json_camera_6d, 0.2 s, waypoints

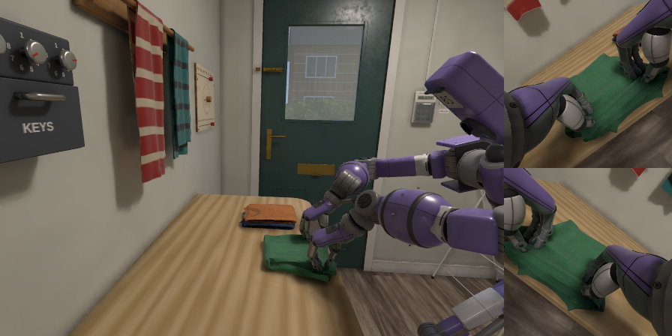R 209 241 898, -3 99 16, -100 -2 -6, 9, tips 15 35 125, 21 58 125, 4 58 125, -12 59 122. L 205 271 764, -1 95 31, 98 8 -20, 6, tips 15 -36 124, 21 -57 125, 4 -57 125, -13 -58 121. Base. Camera 449, 2 -98 -21
{"right": {"position": [0.209, 0.241, 0.898], "rotation": [0.060, 0.161, -0.985, -0.998, -0.022, -0.064], "gripper": 0.009, "thumb": [0.015, 0.035, 0.125], "index": [0.021, 0.058, 0.125], "middle": [0.004, 0.058, 0.125], "ring": [-0.012, 0.059, 0.122]}, "left": {"position": [0.205, 0.271, 0.764], "rotation": [0.212, -0.302, 0.929, 0.977, 0.080, -0.197], "gripper": 0.006, "thumb": [0.015, -0.036, 0.124], "index": [0.021, -0.057, 0.125], "middle": [0.004, -0.057, 0.125], "ring": [-0.013, -0.058, 0.121]}, "base": [0.000, 0.000, 0.000]}

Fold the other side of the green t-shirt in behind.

{"right": {"position": [0.208, 0.242, 0.898], "rotation": [0.060, 0.161, -0.985, -0.998, -0.022, -0.064], "gripper": 0.014, "thumb": [0.015, 0.032, 0.124], "index": [0.021, 0.061, 0.125], "middle": [0.004, 0.063, 0.125], "ring": [-0.012, 0.062, 0.122]}, "left": {"position": [0.204, 0.271, 0.764], "rotation": [0.212, -0.303, 0.929, 0.977, 0.080, -0.197], "gripper": 0.015, "thumb": [0.015, -0.032, 0.124], "index": [0.021, -0.061, 0.126], "middle": [0.004, -0.064, 0.125], "ring": [-0.013, -0.062, 0.121]}, "base": [0.000, 0.000, 0.000]}
